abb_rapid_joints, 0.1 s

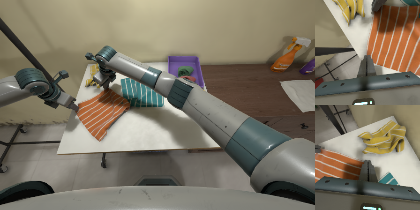R joints 60 -16 -67 59 46 -75 6, 649 294 853, 22 35 -91, 86 -51 1, 2. L joints 48 73 -64 125 60 -77 29, 500 413 860, 24 3 -97, -37 -92 -12, 2. Torso joints 732. Base. Head 0 56. Camera 126 4 1445, 56 0 -83, 0 -100 0
T_ROB_R: MoveAbsJ [60.4,-15.8,-66.7,59.3,45.7,-75.0,6.3], vmax, fine, tool0;
T_ROB_R: g_MoveTo 1.8;
T_ROB_L: MoveAbsJ [48.1,72.6,-64.0,124.5,60.2,-77.4,29.2], vmax, fine, tool0;
T_ROB_L: g_MoveTo 1.6;
Set_torso [732.4];
Set_base [0.0,0.0,0.0];
Set_head [0.0,56.0];

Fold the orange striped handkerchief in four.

T_ROB_R: MoveAbsJ [60.3,-15.8,-66.8,59.0,45.6,-74.7,6.1], vmax, fine, tool0;
T_ROB_R: g_MoveTo 0.2;
T_ROB_L: MoveAbsJ [48.2,72.3,-64.1,124.6,59.9,-78.0,29.4], vmax, fine, tool0;
T_ROB_L: g_MoveTo 0.0;
Set_base [0.0,-0.2,0.0];
Set_head [0.2,55.8];
